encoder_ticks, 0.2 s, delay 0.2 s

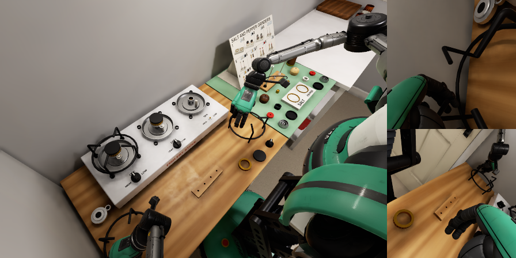R joints 81 57 -103 111 113 -52 -66, 347 -115 184, -1 -1 -100, -26 97 0, 40, tips 15 19 125, 24 74 126, 7 75 126, -10 41 66, -21 39 59. L joints 24 79 -68 108 22 -81 90, 288 506 67, -36 32 -88, -67 -75 0, 30, tips 15 -24 125, 24 -69 126, 6 -69 125, -10 -40 66, -21 -39 60. Torso joints 414. Base. Camera 152 379 790, 40 -43 -81, -71 -71 2
2973,2701,875,3307,3330,1453,1298,40,15,19,125,24,74,126,7,75,126,-10,41,66,-21,39,59,2326,2951,1277,3280,2302,1126,3078,30,15,-24,125,24,-69,126,6,-69,125,-10,-40,66,-21,-39,60,414,0,0,2048

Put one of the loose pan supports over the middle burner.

2973,2701,875,3307,3330,1452,1298,40,15,19,124,24,74,126,7,75,126,-10,41,66,-21,39,59,2320,2937,1273,3262,2292,1134,3082,30,15,-24,125,24,-69,126,6,-68,125,-10,-40,65,-21,-39,60,414,0,0,2048
